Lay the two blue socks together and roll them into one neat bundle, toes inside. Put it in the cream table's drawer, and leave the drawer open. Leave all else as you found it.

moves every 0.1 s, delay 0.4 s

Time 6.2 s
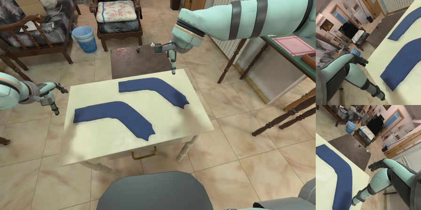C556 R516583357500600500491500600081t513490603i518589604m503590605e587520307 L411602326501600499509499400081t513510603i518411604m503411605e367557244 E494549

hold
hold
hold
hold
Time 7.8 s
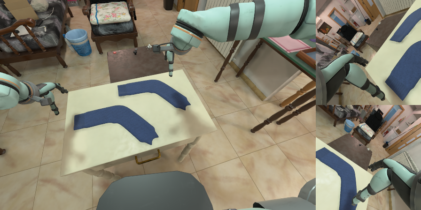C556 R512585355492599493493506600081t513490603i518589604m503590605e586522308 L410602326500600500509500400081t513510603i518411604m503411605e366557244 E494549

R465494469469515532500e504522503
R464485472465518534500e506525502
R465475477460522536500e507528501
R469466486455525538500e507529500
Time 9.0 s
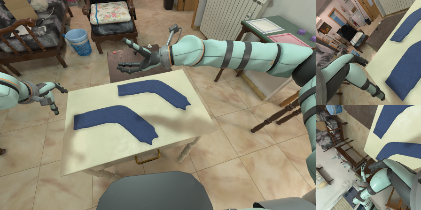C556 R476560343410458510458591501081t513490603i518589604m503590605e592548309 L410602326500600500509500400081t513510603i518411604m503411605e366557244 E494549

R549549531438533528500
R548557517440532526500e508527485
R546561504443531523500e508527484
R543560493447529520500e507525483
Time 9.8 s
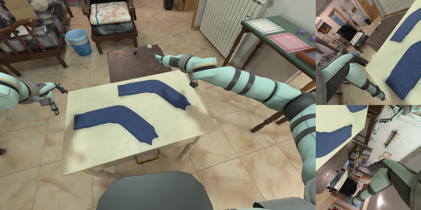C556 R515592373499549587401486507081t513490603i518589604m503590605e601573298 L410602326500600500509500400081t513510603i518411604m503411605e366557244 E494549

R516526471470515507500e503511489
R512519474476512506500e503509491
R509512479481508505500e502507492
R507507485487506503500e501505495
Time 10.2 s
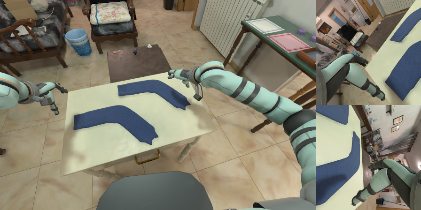C556 R528615360506592538415485550081t513490603i518589604m503590605e604582290 L410602326500600500509500400081t513510603i518411604m503411605e366557244 E494549

R504503491493503501500e500502498
R502501496497501500500
hold
R500498499
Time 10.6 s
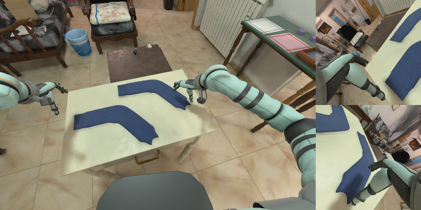C556 R533623349500600504425498566081t513490603i518589604m503590605e606586285 L410602326500600500509500400081t513510603i518411604m503411605e366557244 E494549

R500498499
hold
hold
R501498499
R501497499
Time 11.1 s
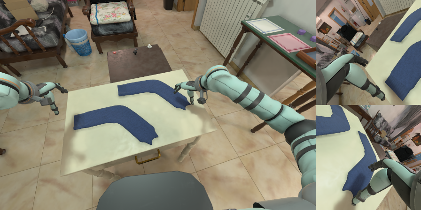C556 R533624347500600500427500568081t513490603i518589604m503590605e606587284 L410602326500600500509500400081t513510603i518411604m503411605e366557244 E494549

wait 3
Rt500505501i500495501m500495500 L516505513500511500500t500495501i500505501m500505500
Rt500510501i500490501m500489500 L531512527500523500500t500490501i500510501m500511500
R500499499t500511501i500488501m500488500 L536515532500527500500t500489501i500512501m500512500
Rt500513500i500488500m500488500 L536515532501527500500t500487500i500512500m500512500
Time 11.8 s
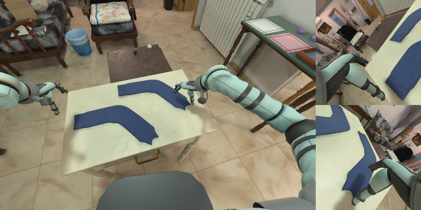C556 R533623347500600500427500568081t513490603i518589604m503590605e606586284 L410602326500600500509500400081t513510603i518411604m503411605e366557244 E494549

Rt500512500i500489500m500488500 L536514532501527500500t500489500i500511500m500512500
Rt500512500i500489500m500488500 L536514531501527500500t500489500i500511500m500512500
Rt500513500i500489500m500488500 L536514531501527500500t500487500i500511500m500512500
Rt500501500i500498500m500498500 L536514532501527499500t500499500i500501500m500502500
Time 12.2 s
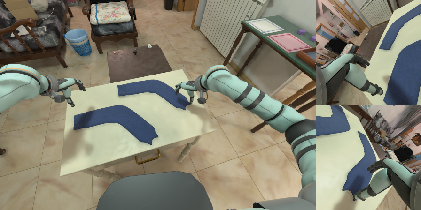C556 R533623347500600500427500568067t513499605i518578606m503579605e606586284 L423608338500600499477499403066t513500605i518422606m504421605e371567254 E494549

Rt500510499i500495499m500498499 L536514532501527499500t500490499i500505499m500502499
Rt500500499i500497500m500498500 L536514532501527500500t500500499i500503500m500502500
Rt500504500i500495500m500495500 L536514532501527500500t500496500i500505500m500505500
Rt500502500 L533513529501525500500t500497500i500504500
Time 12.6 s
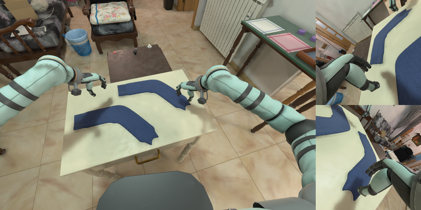C556 R533623347500600500427500568039t513514605i518565606m503565605e606586284 L438615352500600499440499420039t513487605i518435606m504435605e382575271 E494549

Rt500506500i500496500m500499500 L521507517501516500500t500494499i500504499m500501499
Rt501519495i500488497m500495498 Lt501481495i500512497m500505498
Rt500501500i500498500m500499500 L500498499t500499500i500501500m500501500
Ri500502500m500499500 Lt501492499i500506499m500504500
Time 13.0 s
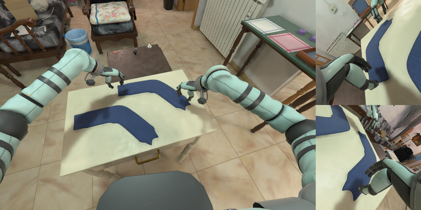C556 R533623347500600500427500568032t513517604i518561605m504562605e606586284 L455623367500600499411500455032t513483604i518439605m504438605e408578291 E494549

Ri500506501 Lt499509502i500494501m500499501
hold
L500498499i500495501
L500497498
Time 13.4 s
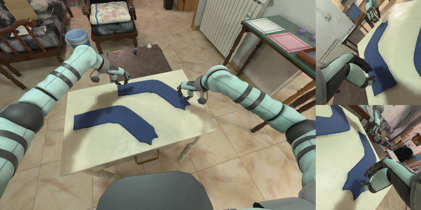C556 R533623347500600500427500568018t513526603i518554604m504559604e606586284 L457623369500600500409500460018t513474603i518445604m504441604e411578293 E494549

hold
hold
hold
R501508499 L499508499
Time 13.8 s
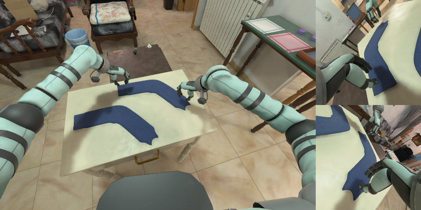C556 R533623347500600500427500568027t513520604i518559605m504560605e606586284 L457623369500600500409500459027t512480604i518441605m504440605e411578293 E494549

R502517498 L499517499
R502520498 L499519499501499500500
R501518498500499500500 L499518499
R500515498 L499515499
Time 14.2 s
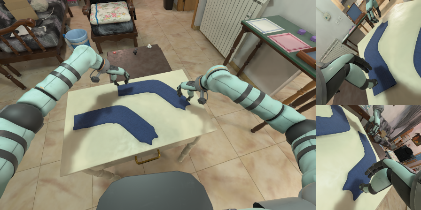C556 R533625347500600500427500568027t513520604i518559605m504560605e606587284 L457625369500600500409500459028t512481604i518441605m504440605e411579293 E494549

R500512499 L500511499
R500506499 L500505499
hold
Rt500499500i500501501m500500501 Lt501500501
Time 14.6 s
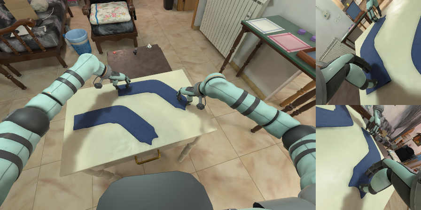C556 R534633346500600500426500567027t513520604i518559605m504560605e605590281 L457633369500600500409500459028t512481604i518441605m504440605e413581292 E494549

Lt501498500i500501500
Rt500502501i500499501m500499501 Lt501492499i500505499m500502500
R500503500t500504500i500496500m500496500 L501501499t502481495i500512497m500506499
R499502501t500505500i500495500 L502501500t503471489i499519494m500510497
R498502501t500506500i500495500m500495500 L503500500t504473488i499518493m500511496
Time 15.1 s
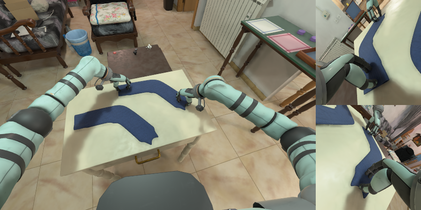C556 R534635347500600500426499567027t513519604i518559605m504559605e605591282 L457634369500600501409500459028t512481604i518441605m504440605e414582293 E494549

Ri500495500m500496500 L503499500i499513495m500508498
R499502500t500504500i500495500m500496501 L503498500t503484492i500514495m500506499
R499501501t500505500i500495500m500496500 Lt503483492
R499501501t500505500i500495500m500496500 L503498499t503482492i500516494m500505499
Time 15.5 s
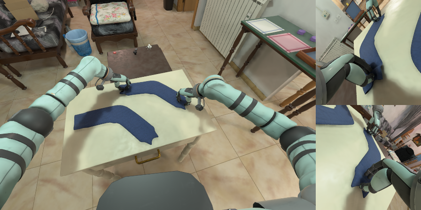C556 R533634347499600500426499567021t513522604i518555605m504556605e604591282 L458635369500600501409500459001t513464600i517452602m504448603e415582293 E494549

R498501500t500505500i500495500m500495500 L503498500t503481490i499517493m500506498
R499501500t500505500i500495500 L502498500t502480490i498518492m500507498
R499501500t500506500i500495500m500496500 L501498499i500519492
Rt500506500i500495500m500495501 Lt504479489i502520491m501506498
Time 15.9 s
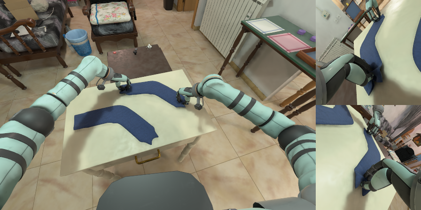C556 R533634348500600500426500567011t513527605i518550605m504551605e604591282 L459635370500600500409500459000t514463600i518452604m503452602e416582293 E494549

R501499499t500507499i500495499m500495500 L501497499m501507497
R501493500t500508499i500494498m500495500 L501490500t504478488i501521490
R501484501t500506499m500494499 L500482502
R501474501t501510497m500497499 L500475501
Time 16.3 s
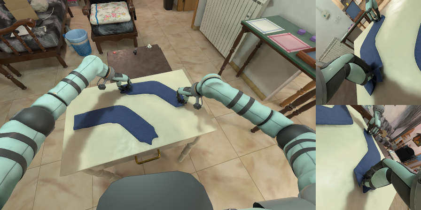C556 R532634349500600500426500567000t513532605i518544606m504546605e603591283 L459634370500600500409500459000t513462601i516451605m503455603e416582293 E494549

R500468500t502523491i498486494m500494496 L501469500m501507497
R500462499t504534483i497479490m501490494 L500461498t503477487
R499456498t505537479i496477487m501488492 L499455497i499522490
R498452497i496479488m502488493e503478512 L500453497
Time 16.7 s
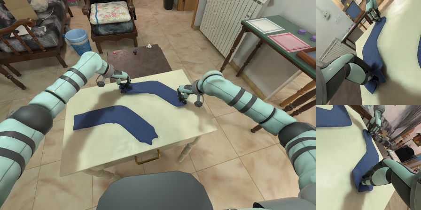C556 R532630349500600500426500567000t512533606i518543606m503542606e603590284 L460629370500600500409500459000t513462601i517451605m503455603e415581293 E494549

R499455497t507535481i496479488 L500456496m500508496
R499472498m502486493 L500472497
R500490499t507535481 Lt502476486
Rm502486492 L500498499
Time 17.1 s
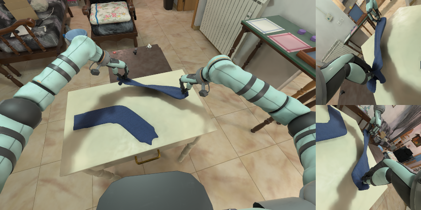C556 R532613349500600500426500567000t511537605i518539605m503543606e606581288 L460612370500600501409500459000t514463602i518452605m504455604e411574295 E494549

hold
Rt507536480m503486492
Rm502485492
R499498498t507536480 L499499498t502475486
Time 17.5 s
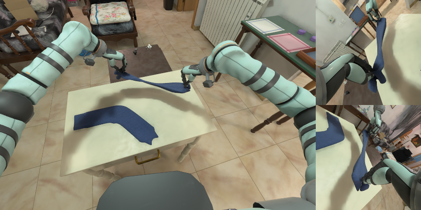C556 R532603348500600500426500567000t510537605i518538604m502543606e607575291 L460603370500600501409500459000t515463602i519452605m504456603e409569296 E494549

L499499498
Li497522489
R499499499 Lm500507497
hold
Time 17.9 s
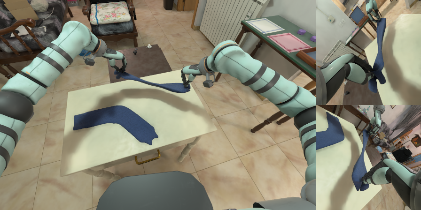C556 R532603348500600500426500567000t510537605i518538604m503544606e607575291 L460603369500600500409500459000t515463602i519452605m504456603e409569296 E494549

hold
Lm500508496
hold
hold
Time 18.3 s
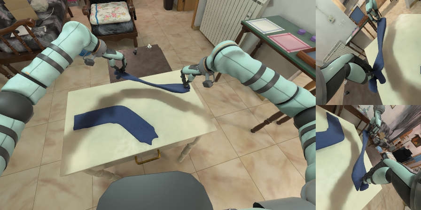C556 R532603348500600500426500567000t510537605i518538604m503544607e607575291 L460603369500600500409500459000t515463602i518452606m504456603e409569296 E494549

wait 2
B500501501
B499508503
B497520507
B496532512
B494543516
B492551519
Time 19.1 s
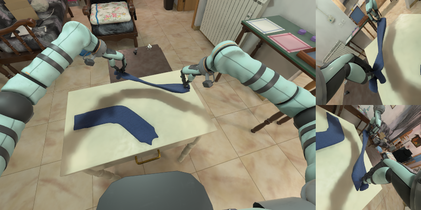C556 R531604348500600500426500567000t510537605i518538604m503544607e607575291 L460603369500600500409500459000t515463602i518452606m505456604e408569296 E494549

B492557522
B491561523
B491563524
B491561523
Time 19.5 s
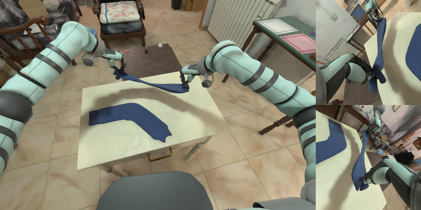C556 R531603348500600500426500567000t510537605i518538604m503544607e606575291 L459603369500600500409500459000t515463602i518452606m505456604e407569295 E494549

B491557522
B492551520
L502498498 B494542516
B496531512
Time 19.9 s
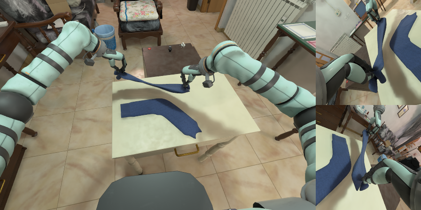C556 R532603348500600500426500567000t510537605i518538604m503544607e611575290 L460603369500600500409500459000t515463602i518452606m505456604e413569297 E494549

B498520507
hold
hold
hold
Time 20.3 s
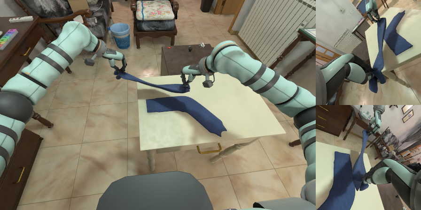C556 R532603348501600500426501567000t510537605i518538604m503544607e611575291 L460603369501600501409501459000t515463602i518452606m505456604e413569297 E494549

hold
hold
hold
hold
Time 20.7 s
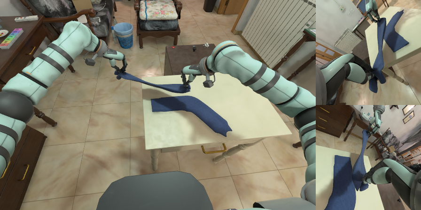C556 R532604348500600500426500568000t510537605i518538604m503544607e607575290 L460603369500600500409500459000t515463602i518452606m505456604e409569296 E494549

hold
hold
hold
hold
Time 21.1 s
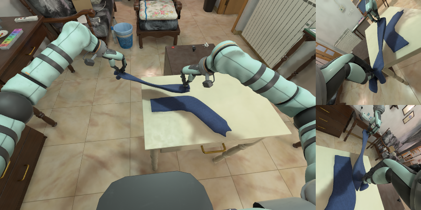C556 R532603348500600500426500567000t510537605i518538604m503544607e607575291 L460603369500600500409500459000t515463602i518452606m505456604e409569296 E494549

hold
hold
hold
hold
hold
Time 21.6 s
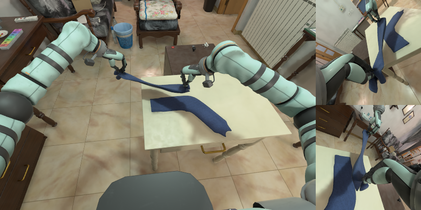C556 R532603348500600500426500567000t510537605i518538604m503544607e607575291 L460603369500600500409500459000t515463602i518452606m505456604e408569296 E494549

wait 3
R521501493500501500500 L522501496500501500500
R542504488500503500500 L544505494500502500500
R551506486500503500500 L553505493500503500500
R552506486500503500500 L553504493500503500500
R550505486500503500500e526490463 L551505494500503500500
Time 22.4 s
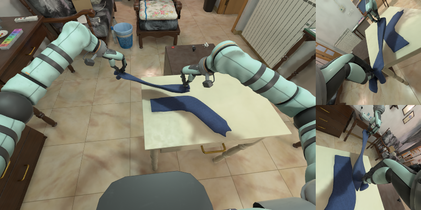C556 R533604348500600500426500567000t510537605i518538604m503544607e607575291 L461603369500600500409500459000t515463602i518452606m505456604e409569295 E494549

R548505486500503500500 L550506494500503500500
R547506486500503499500 L550505493501503500500
R546506487500503499500 L548506492501503499500
R539508486 L540508491500502499500
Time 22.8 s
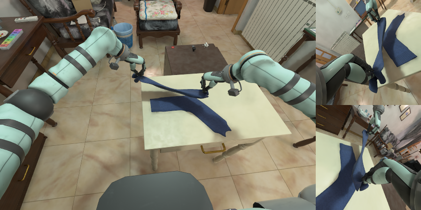C556 R554607342499600500430500571000t510537605i518538604m503544607e620571276 L483606366499600500407499463000t515463602i518452606m505456604e419571299 E494549

R528511485500502500500 L528511490500502500500
R512515484 L512515487
R499518483e500512487 L498518484
R493519482 L491519482
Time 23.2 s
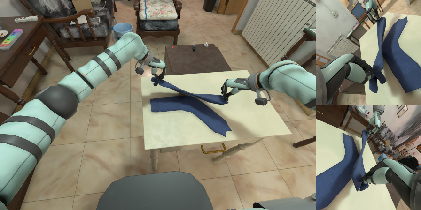C556 R577610335499600500433499574000t510537605i518538604m503544607e630563256 L507610363500600500405500467000t515463602i518452606m505456604e437571302 E494549

R492518480 L490518481
R492517479 L492518479
R492517480 L492518480
R493517482 L493517482
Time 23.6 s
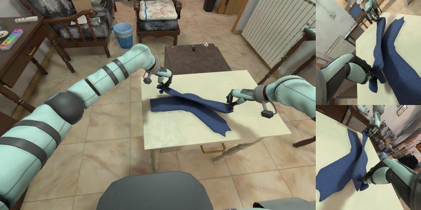C556 R579619328499600500434499575000t510537605i518538604m503544607e631566248 L509619357499600500405500468000t515463602i518452606m505456604e435578300 E494549

R493516485 L493516485
R494515488 L494515487
R495513489 L495513489
R497508493 L497508493
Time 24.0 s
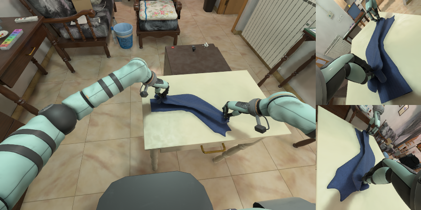C556 R576626321499600500434499575000t510537605i518538604m503544607e631569244 L506626350500600500405500468000t515463602i518452606m505456604e430583296 E494549

hold
hold
hold
hold
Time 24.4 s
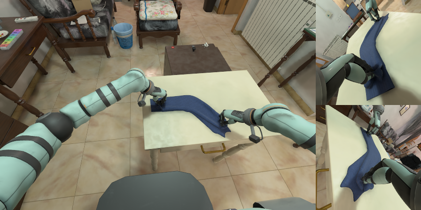C556 R574633316499600500434499575000t510537605i518538604m503544607e630574240 L504633345500600500405500468000t515463602i518452606m505456604e426588293 E494549

R500498498t507531484i497485491m501488493 L498499499t502478488i498519491m499505497
R501498497t504508496i500503500m500504498 L497498499t500495497i499505497m499494500
R502499497t503481500i500525502m500522499 L496498499t498516502i499488500m499486501
R502499497t502470501i501534502m499524499 L496498499t498524503i500482500m499482502
R501498497t504468500i500532500m500521499 L496498498t498527502i500481500m499483502
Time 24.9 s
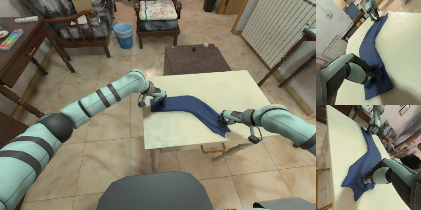C556 R574633316499600500434499575000t510537605i518538604m503544607e630574240 L504633345500600500405500468000t515463602i518452606m505456604e426589292 E494549

R501497497t501477499i498524496m500517498 L496498498t499516501i500489500m499489501
R501497497t500490499i497515496m500508499 L496498499t500506500i500497500m500494500
R501497497i499503499m500503500 L497497499m500498500
R501496497i500496502 L498496499t500499500
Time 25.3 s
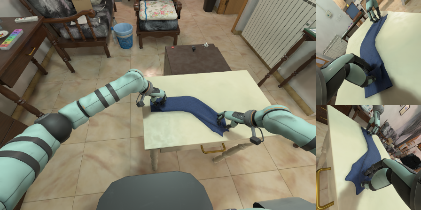C556 R575633315499600500434499575030t512520606i519563607m503564606e630573239 L503633345500600500405500468024t513478604i518440606m504442605e425589292 E494549

R500495498t500501500i501493502m500498500 L498495499
R499494499m500499500 L498493499
R499493499 L499491499
R496493501 L499488499
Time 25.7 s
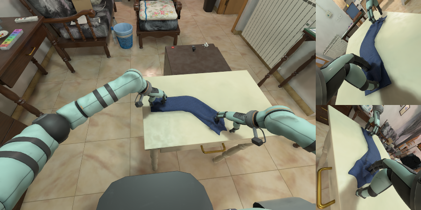C556 R576633314499600500434499575059t513505605i517579604m503574605e631572238 L502633345500600500405500468041t512488605i518434605m503434605e424589292 E494549

R493494503500501500500 L498484499
R492494504500502500500 L497482499
R492495504 L497482498
R495496502 L498488498
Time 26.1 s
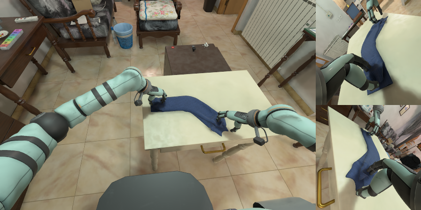C556 R576630315499600500434499575055t513506605i518573605m503573605e631570238 L501629345500600500405500468040t512487605i518434606m503434605e423587293 E494549

R498497500
hold
L499499499
hold
